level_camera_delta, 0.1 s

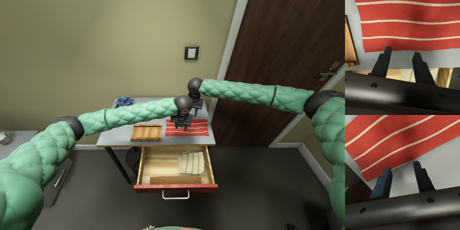R 117 641 617, -3 100 -2, -97 -2 26, 40. L 48 645 512, 0 99 14, 97 3 -25, 40. Base. Head 0 46. Camera 1516, 0 72 69, 100 0 0

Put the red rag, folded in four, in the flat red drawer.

R487512501496489499503 L513513503495489499504 B500500500
